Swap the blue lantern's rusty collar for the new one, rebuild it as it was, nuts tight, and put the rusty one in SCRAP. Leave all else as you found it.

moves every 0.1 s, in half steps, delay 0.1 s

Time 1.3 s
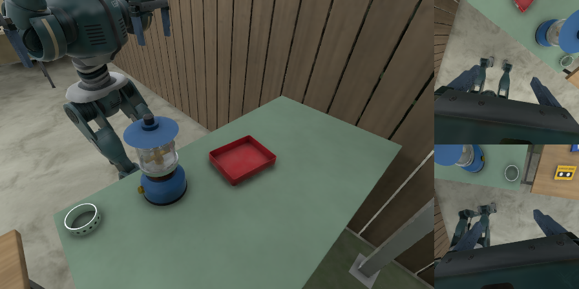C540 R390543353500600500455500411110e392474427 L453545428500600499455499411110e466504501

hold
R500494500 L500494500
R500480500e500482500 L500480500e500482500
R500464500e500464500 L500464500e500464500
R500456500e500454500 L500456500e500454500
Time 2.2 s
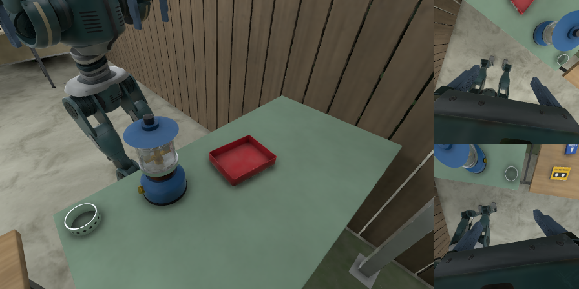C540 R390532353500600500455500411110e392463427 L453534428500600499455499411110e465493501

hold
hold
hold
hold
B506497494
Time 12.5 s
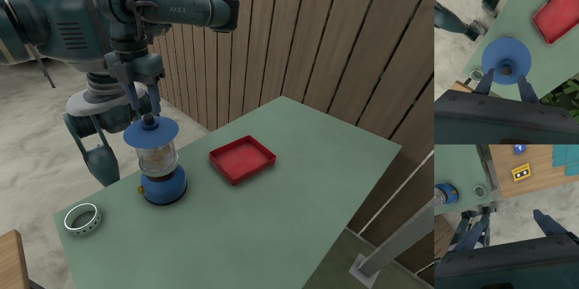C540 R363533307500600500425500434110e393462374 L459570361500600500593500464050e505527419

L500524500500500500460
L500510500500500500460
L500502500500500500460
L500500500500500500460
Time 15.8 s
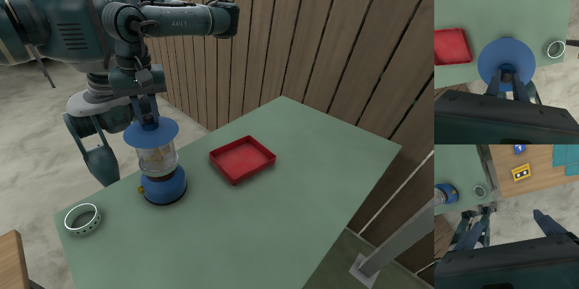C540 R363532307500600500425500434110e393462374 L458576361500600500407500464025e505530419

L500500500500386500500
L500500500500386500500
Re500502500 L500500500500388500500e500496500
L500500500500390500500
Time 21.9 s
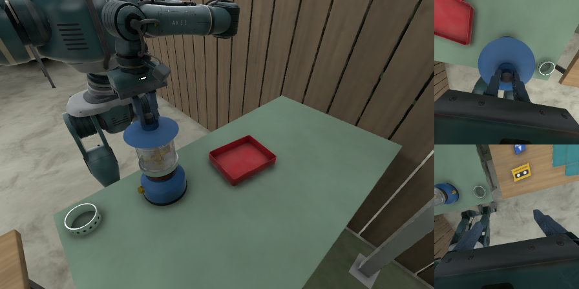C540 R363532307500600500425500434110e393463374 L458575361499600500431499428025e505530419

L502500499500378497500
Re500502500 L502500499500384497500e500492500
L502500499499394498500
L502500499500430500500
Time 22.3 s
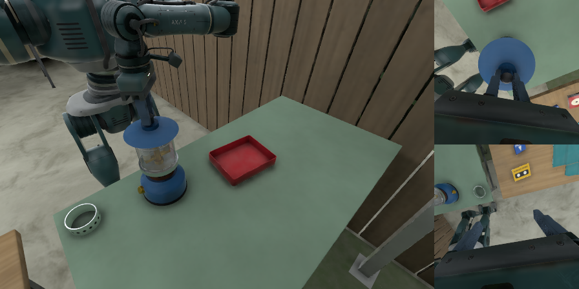C540 R363533307500600500425500434110e393462374 L458575361500600500510500400025e505529419

L502500499500470500500
hold
hold
L502500499500502500517
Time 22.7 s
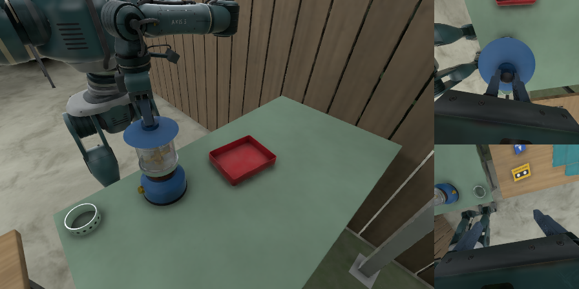C540 R363532307500600500425500434110e393462374 L458575361500600500532500405025e505529419

hold
hold
hold
L498500501500502500500
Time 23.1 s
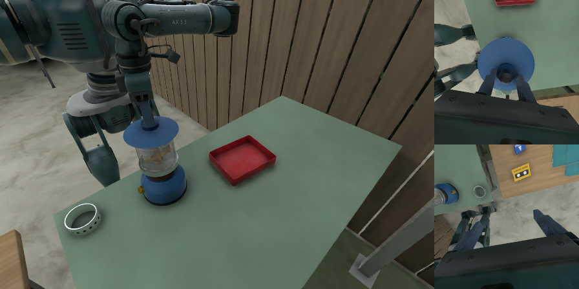C540 R363532307500600500425500434110e393462374 L459575361500600500531500405042e505529419

L500500500500534500500
L500500500500574500500
L500500500500602500500
L500500500500614500500e501498502
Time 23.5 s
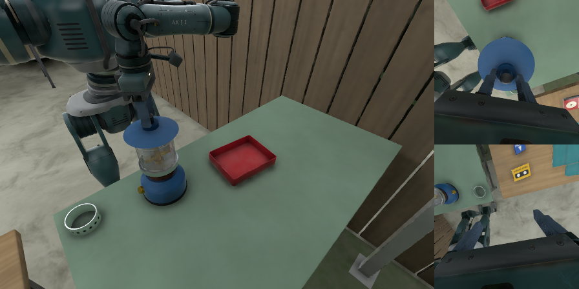C540 R363532307500600500425500434110e393462374 L459575361500600500497500400042e505529419

L500500500500620500500
L500500500500620500500
L500500500500622500500
L500500500500622500500
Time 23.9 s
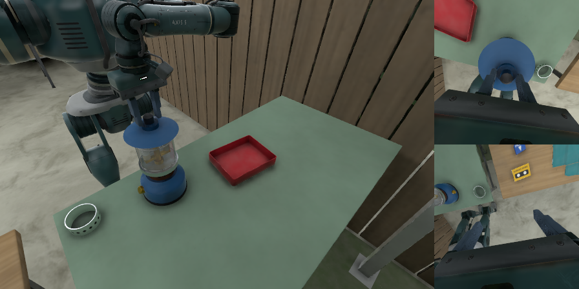C540 R363533307500600500425500434110e393462374 L459575361500600500422500438042e505530419

L500500500500622500500
Re500502500 L500500500500620500500e500496500
L500500500500622500500
L500500500500620500500
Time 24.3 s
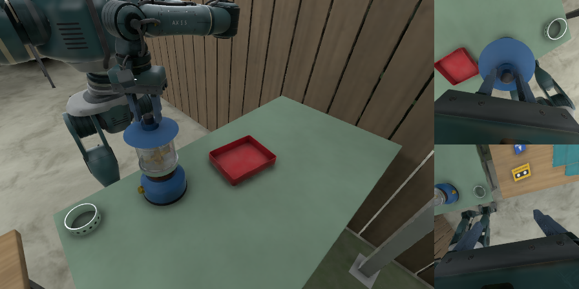C540 R363533307500600500425500434110e393462374 L459575361500600499402500521042e505530419

L500500500500620500500
L500500500500620500500
L500500500500620500500e498498497
L500500500500622500500
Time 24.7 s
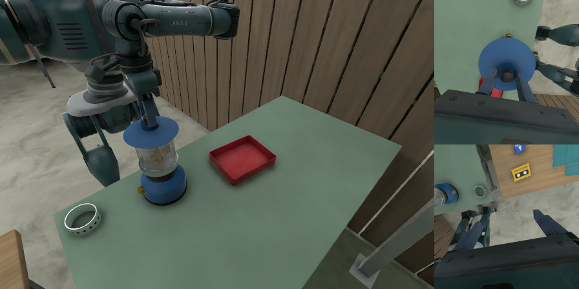C540 R363532307500600500425500434110e393462374 L459575361499600500454500589042e505531419

L500500500500622500500
L500500500500622500500
L500500500500620500500
L500500500500620500500e502496499
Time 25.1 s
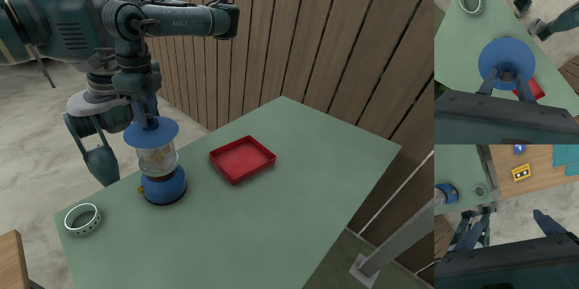C540 R363532307500600500425500434110e393462374 L459575361499600500539500592042e505531419

L500500500500614500500
L500500500500606500477
L500498500500570500500
L500500500500530500500
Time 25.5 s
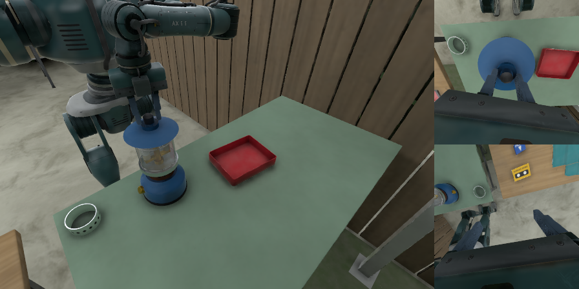C540 R363532307500600500425500434110e393463374 L459575361500600500593500537033e505531419

hold
L500500500500498500500
L500500500500466500500
L500500500500426500493e503496500
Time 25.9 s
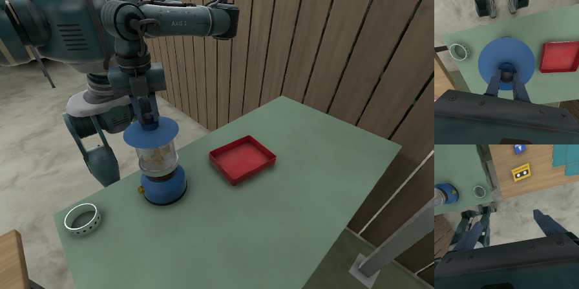C540 R363532307500600500425500434110e393463374 L459575361500600500595500531025e505531419

L500500500500396500504
L500500500500384500500
L500500500500380500500
L500500500500380500500e502496499
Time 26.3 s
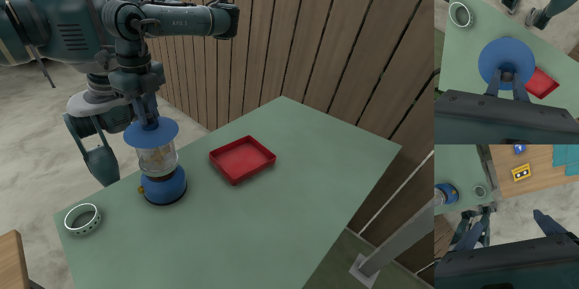C540 R363532307500600500425500434110e393463374 L459575361499600500546500589025e505531419

L500500500500380500500
L499500498500378500500
L499500498502378499500e500496497
L499500498502380499500
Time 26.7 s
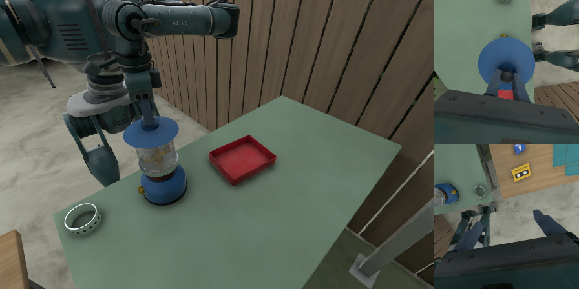C540 R363532307500600500425500434110e393463374 L459575361499600500471500596025e505531419

L499500498500378500500
L500500497499378498500e502498499
L500500497499378498500
L500500497499378498500
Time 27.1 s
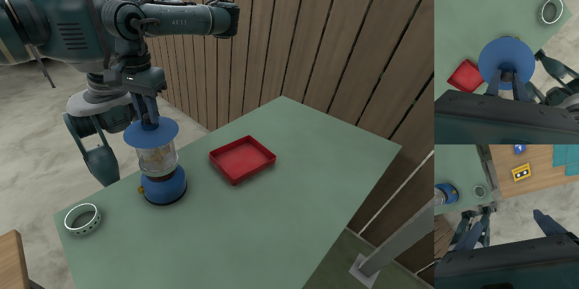C540 R363532307500600500425500434110e393462374 L459575361500600500404500528025e505530419

Re500502500 L500500497499380498500e500494500
L500500497499380498500
L502500496499378498500
L503500498499378498500e501498502
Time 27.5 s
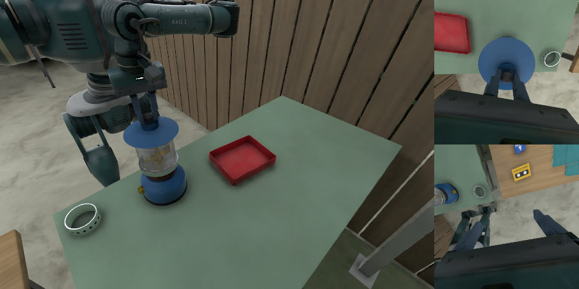C540 R363533307500600500425500434110e393463374 L458575361500600500411500454025e505529419

L503500498499378498500
Re500502500 L503500498500378497500e499492498
L503500498502384499500
L503500498502394499500
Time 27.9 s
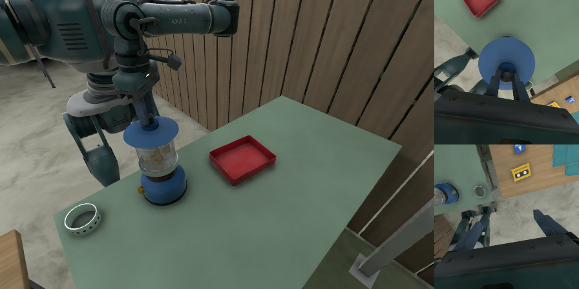C540 R363533307500600500425500434110e393463374 L458575361500600500490500401025e505529419

L502500499499428498500
L503500500499470498500
hold
hold
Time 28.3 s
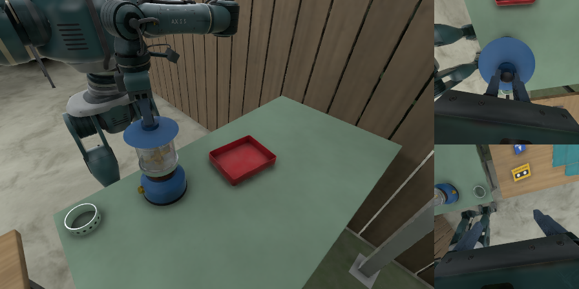C540 R363533307500600500425500434110e393463374 L458575361500600500531500405025e505529419

L503500500502500499517
hold
hold
hold
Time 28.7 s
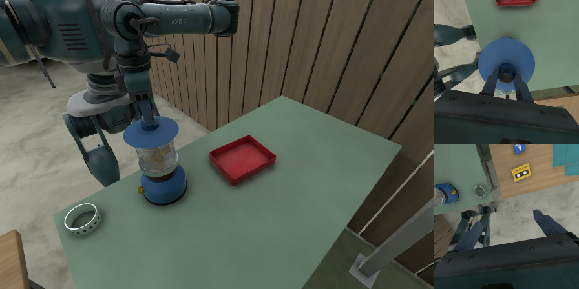C540 R363532307500600500425500434110e393463374 L459575361500600501531500405039e505529419

hold
hold
L499500498498516501500
L499500498498554501500
L500500500500590500500e501498502
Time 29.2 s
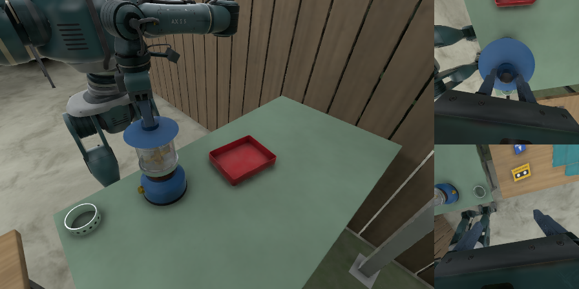C540 R363533307500600500425500434110e393463374 L459575361500600500527500404042e505529419

L501500502500610500500
L500500500500618500500
L500500500500620500500
L500500500500620500500
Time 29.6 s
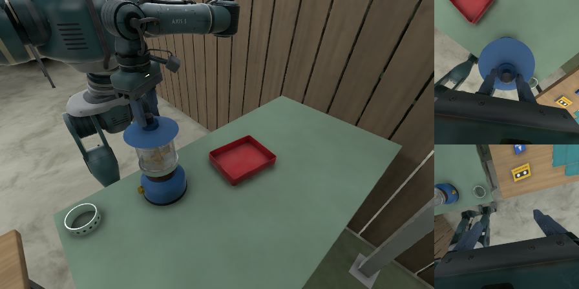C540 R363532307500600500425500434110e393463374 L459575361500600500455500411042e505529419

L500500500500622500500e500496500
L500500500500620500500
L500498500500620500500
L500500500502622499500
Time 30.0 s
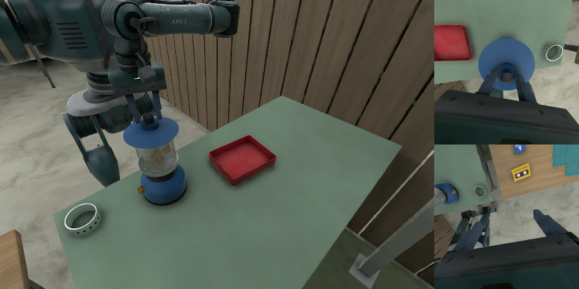C540 R363532307500600500425500434110e393462374 L459575361500600499403500477042e506529419

L500500500502620499500
L500500500500620500500
L500500500500620500500e502498499
L500500500500620500500
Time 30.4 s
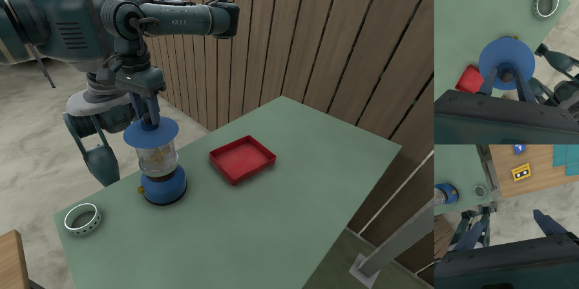C540 R363533307500600500425500434110e393462374 L459575361500600500421500561042e505530419

L500500500501622502500
L500500500501622502500
L500500500500620500500e502498499
L500500500500622500500
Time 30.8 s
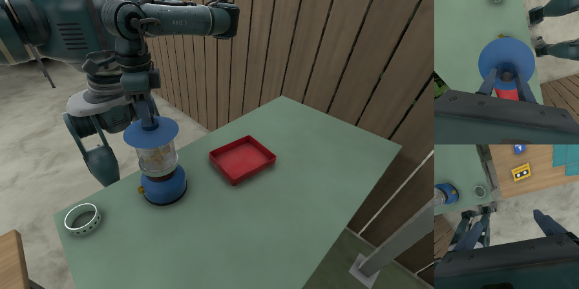C540 R363532307500600500425500434110e393462374 L459575361499600500496500600042e505531419

L500500500500622500500
L500500500500618500500
L500500500500612500500
L500500500500590500477e502496499
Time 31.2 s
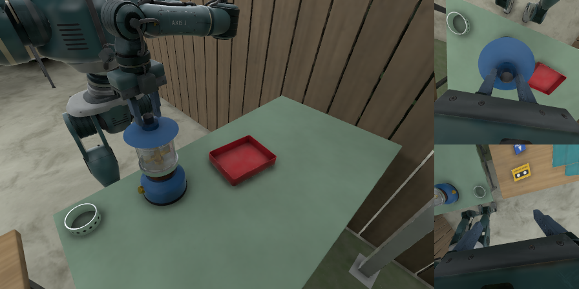C540 R363532307500600500425500434110e393463374 L459575361500600500574500567042e505531419

L500500500500550500500
hold
hold
hold
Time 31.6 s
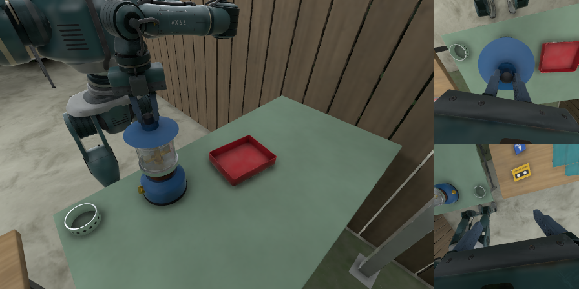C540 R363533307500600500425500434110e393463374 L459575361500600500595500531028e505530419

hold
L500500500500484500493
L500500500500446500504
L500500500500410500500
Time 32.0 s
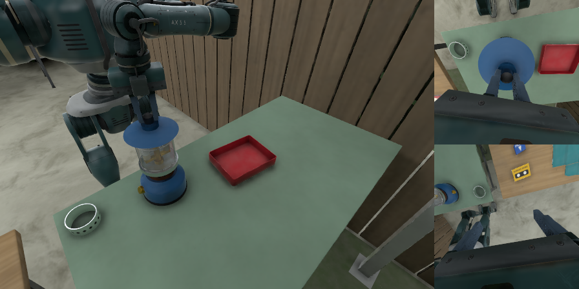C540 R363532307500600500425500434110e393463374 L459575361500600500592500539025e505530419

L500500500500390500500e503498500
L500500500500382500500
L500500500500380500500
L500500500499380498500e503498500
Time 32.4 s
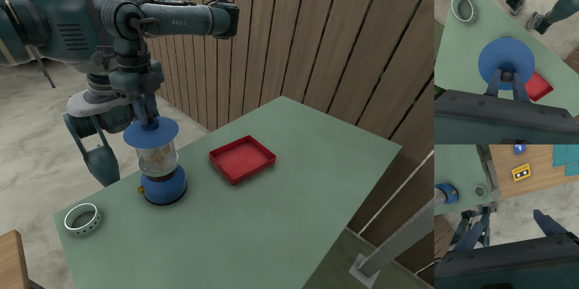C540 R363532307500600500425500434110e393463374 L459575361500600500535500594025e505530419

L500500500499380498500
L500500500500378500500
L502500499500378500500e502496499
L500500497499378498500
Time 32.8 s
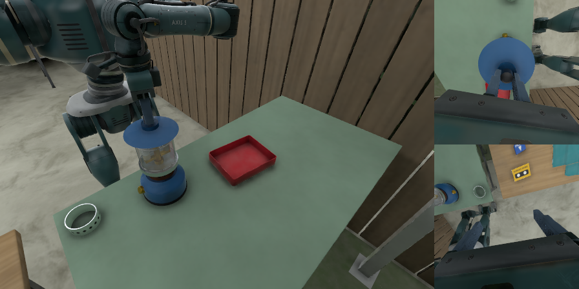C540 R363532307500600500425500434110e393463374 L459575361500600500451500587025e505530419

L500500497499378498500
Re500502500 L500500497499378498500e500496500
L500500497499378498500
L502500499499380498500
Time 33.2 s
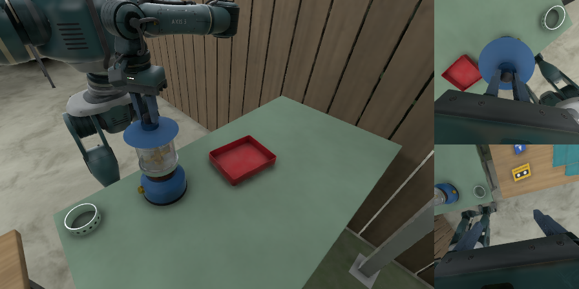C540 R363533307500600500425500434110e393462374 L458575361500600500401500517025e505530419

L502500499499380498500e501498502
L502500499499378498500
Re500502500 L502498499499378498500e500492500
L502498499499378498500
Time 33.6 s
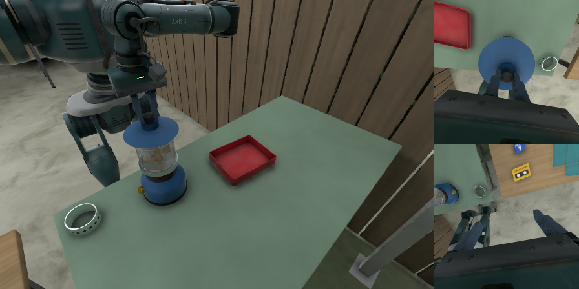C540 R363532307500600500425500434110e393462374 L458575361500600500417500444025e505530419

L502496499502380499500
L502496499502382499500
L502494499499388498500e500492500
L502496499499410498500
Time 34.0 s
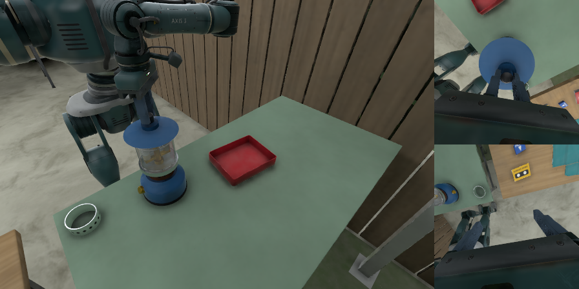C540 R363532307500600500425500434110e393463374 L458574361500600500500500400025e505529419

L502498499500450500500
hold
hold
L500484500
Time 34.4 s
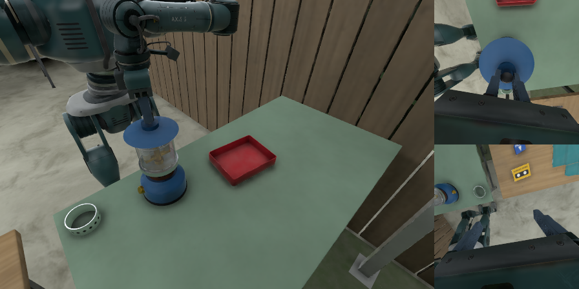C540 R363533307500600500425500434110e393462374 L459574361500600500532500405025e505528419

L502468503
L515458516500508500500
L528464537500516500500
L549490565500528500500
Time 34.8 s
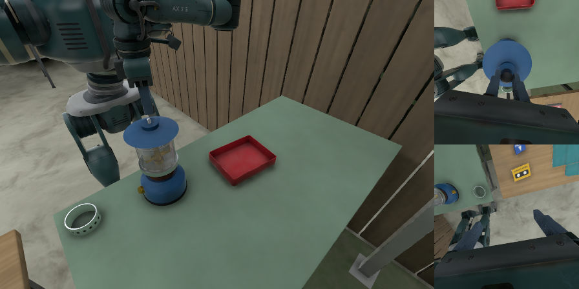C540 R363533307500600500425500434110e393462374 L461567363500600500528500404025e506526420

L565524586500538500500e557512592
Re497502502 L570554590501546502500e556530603
L565574586503550500500
L554592572502548499500
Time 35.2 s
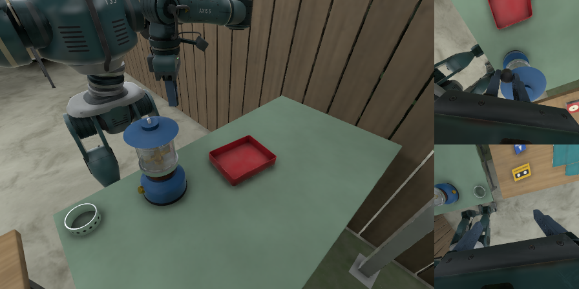C540 R363532307500600500425500434110e393464374 L474573380500600499500499400025e517529437

L542608559500544500500
L528602537500534500500
L514596519500522500500
L504604505
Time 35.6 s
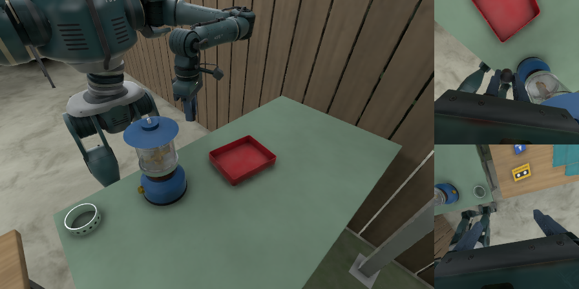C540 R363532307500600500425500434110e392463374 L482595391500600500472500404025e522539454

L500614500e490544497
L498624501
L500626500
L498622501
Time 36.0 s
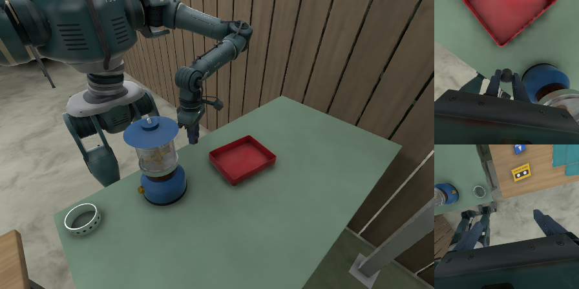C540 R363533307500600500425500434110e392463374 L482620391500600500470500405025e520549455

L500606500
L500576500
L500548500500502500500
L499522498
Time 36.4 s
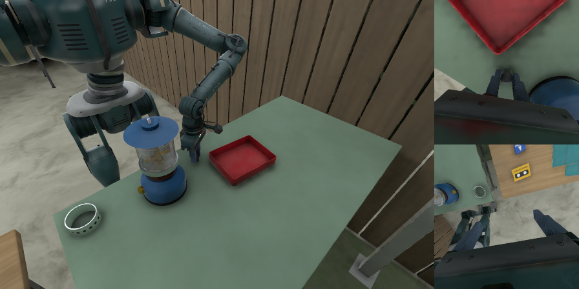C540 R363532307500600500425500434110e392463374 L482640391500600500470500405025e516560454

hold
hold
hold
L500500500500500500510
hold
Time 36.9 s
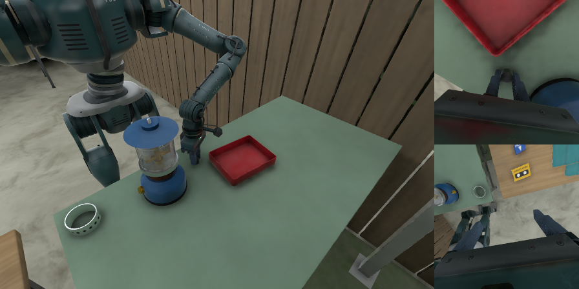C540 R363533307500600500425500434110e393463374 L482642391500600500469500405025e515562453

hold
hold
L500482500500500500507e507486500
L500454500e511474502
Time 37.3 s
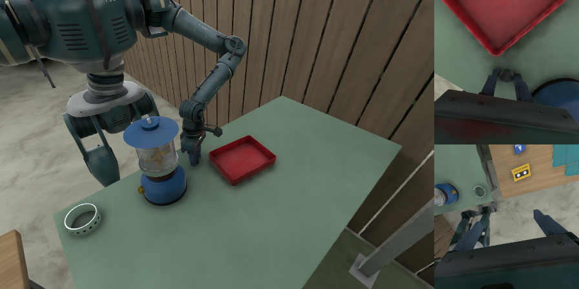C540 R363533307500600500425500434110e393463374 L482641391500600500469500405039e515562453

L502418499500500500522e518460507
L503386500e519450508
L502368499e520440507
L500360500e518436504
